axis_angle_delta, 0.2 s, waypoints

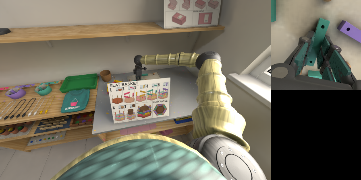R 801 -308 26, 0 0 -100, -98 21 0, 17. Base. Head -20 47. Camera 125 -28 656, 64 -23 -73, -34 -94 0

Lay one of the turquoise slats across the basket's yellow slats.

position: -0.1 0.2 2.1; rotation: -0.81 0.57 -0.13 0.1; gripper: 0.0
